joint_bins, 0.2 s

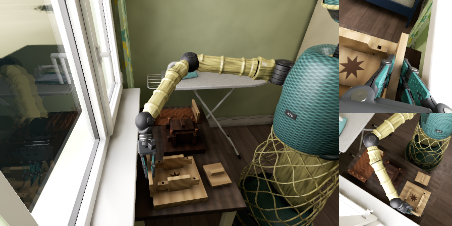R joints 95 33 68 79 127 46 -50, 903 -46 855, 10 58 -81, 98 -18 -2, 16. Torso joints 604. Camera 1026 526 1557, -29 -78 -55, -94 35 1

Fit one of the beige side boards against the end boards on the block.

127 128 128 127 128 127 127 0 128
